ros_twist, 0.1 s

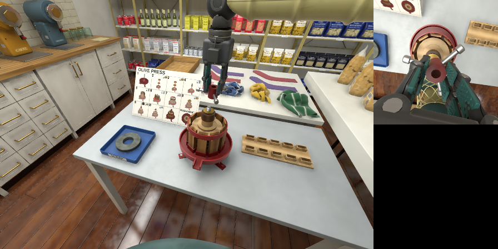R 638 15 1111, 0 -1 -100, -26 -97 1, 33. Head 11 40. Camera 133 16 1353, 75 14 -64, 19 -98 0

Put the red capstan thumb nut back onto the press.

twist: {linear: {x: -0.008, y: 0.013, z: -0.088}, angular: {x: 0.00, y: 0.00, z: 0.00}}
gripper: {position: 0.001}
head: {pan: 0.00, tilt: 0.00}
